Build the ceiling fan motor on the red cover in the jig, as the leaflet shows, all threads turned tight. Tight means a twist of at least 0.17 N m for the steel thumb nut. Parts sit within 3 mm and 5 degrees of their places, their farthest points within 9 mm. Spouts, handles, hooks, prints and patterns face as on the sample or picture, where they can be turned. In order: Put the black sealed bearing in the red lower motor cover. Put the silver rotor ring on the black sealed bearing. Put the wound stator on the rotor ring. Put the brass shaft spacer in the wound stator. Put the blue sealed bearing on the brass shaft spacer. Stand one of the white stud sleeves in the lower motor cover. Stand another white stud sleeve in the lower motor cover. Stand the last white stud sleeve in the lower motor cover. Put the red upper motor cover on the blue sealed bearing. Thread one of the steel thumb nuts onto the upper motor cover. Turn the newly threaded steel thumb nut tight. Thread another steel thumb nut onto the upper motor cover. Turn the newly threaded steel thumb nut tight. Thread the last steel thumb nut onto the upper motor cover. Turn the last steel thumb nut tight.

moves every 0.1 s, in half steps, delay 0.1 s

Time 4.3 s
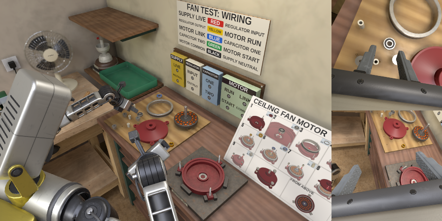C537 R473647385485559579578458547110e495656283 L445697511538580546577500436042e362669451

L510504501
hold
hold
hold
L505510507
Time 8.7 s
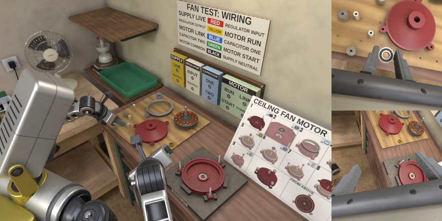C537 R478647377493559580582458538110e488656273 L438688474547580538564500423030e350674461

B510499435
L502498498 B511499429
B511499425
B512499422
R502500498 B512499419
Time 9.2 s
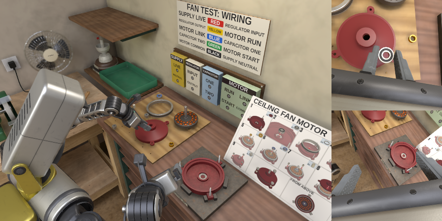C537 R485647358514559580589458516110e467656254 L472687461555580525542500409030e385674471

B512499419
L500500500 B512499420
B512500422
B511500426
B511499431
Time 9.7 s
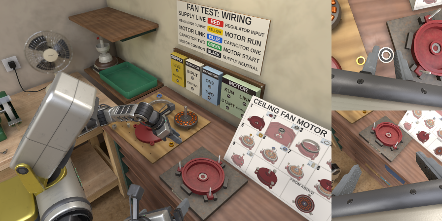C537 R488647334536559572590458489110e440656240 L506687437560580508513500401030e425674472

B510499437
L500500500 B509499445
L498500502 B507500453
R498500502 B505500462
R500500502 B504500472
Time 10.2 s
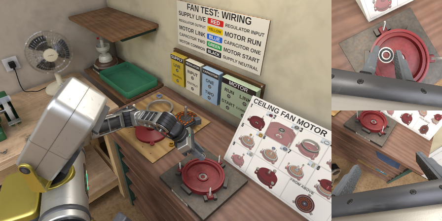C537 R485647317551559563586458470110e420656235 L524688414560580495492500400030e450674466

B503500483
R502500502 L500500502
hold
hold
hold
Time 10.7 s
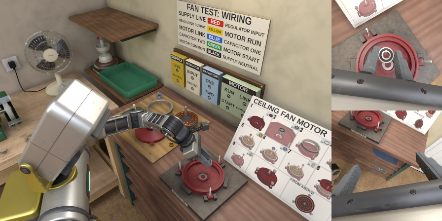C537 R484647314553559561584458467110e417656235 L527688409560580493488500401030e454674465

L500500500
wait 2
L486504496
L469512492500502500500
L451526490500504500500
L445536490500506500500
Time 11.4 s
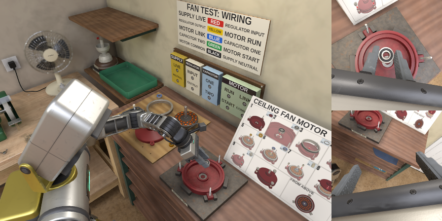C537 R484647314553559561584458467110e417656235 L523689408560580492487500401030e451676467

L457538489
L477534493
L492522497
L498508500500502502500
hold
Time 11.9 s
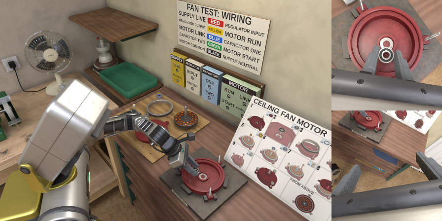C537 R484647314553559561584458467110e417656235 L515697406559580491484500401030e447680469

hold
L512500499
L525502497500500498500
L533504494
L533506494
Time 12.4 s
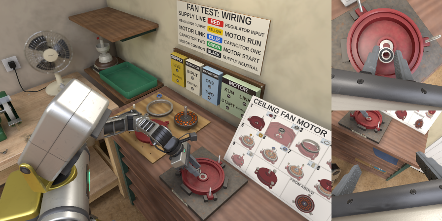C537 R484647314553559561584458467110e417656235 L518698406559580490484500401030e449680467

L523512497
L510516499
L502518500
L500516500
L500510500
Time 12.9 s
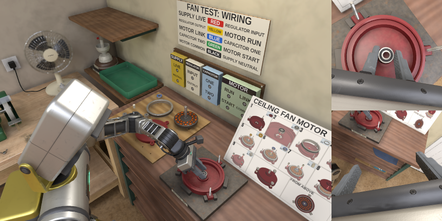C537 R484647314553559561584458467110e417656235 L522701405560580490484500401030e450682466

L500504500
hold
hold
L500502500
L500500500500498500510
L500500500500498500508
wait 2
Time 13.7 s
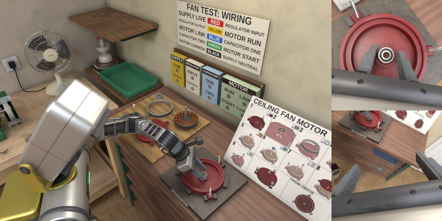C537 R484647314553559561584458467110e417656235 L523702405560579491485500401038e450682466

L500498500
L500490500
L500482500502500504500
L500488500502500514500
L500498500505500527500
